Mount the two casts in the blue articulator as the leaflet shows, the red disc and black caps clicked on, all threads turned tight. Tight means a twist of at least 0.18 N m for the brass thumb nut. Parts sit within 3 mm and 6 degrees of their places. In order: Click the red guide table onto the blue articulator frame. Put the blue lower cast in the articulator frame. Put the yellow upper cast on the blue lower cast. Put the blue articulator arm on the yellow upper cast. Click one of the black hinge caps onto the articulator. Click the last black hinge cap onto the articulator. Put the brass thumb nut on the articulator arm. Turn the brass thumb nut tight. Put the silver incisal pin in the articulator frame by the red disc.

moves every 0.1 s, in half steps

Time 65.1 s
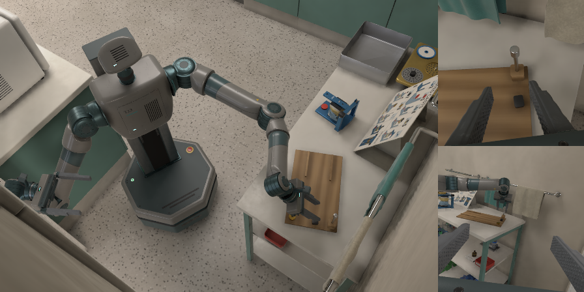C558 R356816402599508492492497400128e285891431 L570865397562578493489500401057e530824486

L480542492
L492524499
hold
L500502503
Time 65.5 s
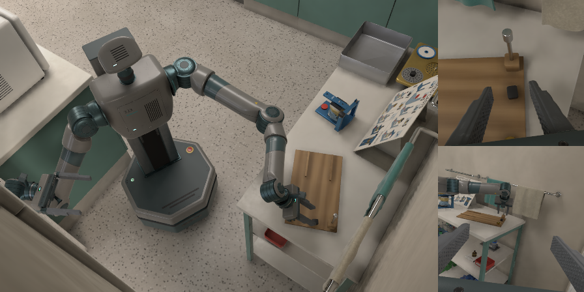C558 R356816402599508492492497400128e285891431 L567871396562578494490500400057e529827485

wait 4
L502498503
hold
L502500503
hold
hold
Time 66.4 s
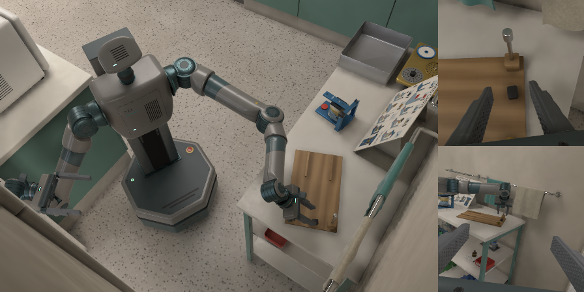C558 R356816402599508492492497400128e285891431 L568871396562579494490500401057e529827485

L510516503501500502479
L516536501501498502500
L523552501
L523556498
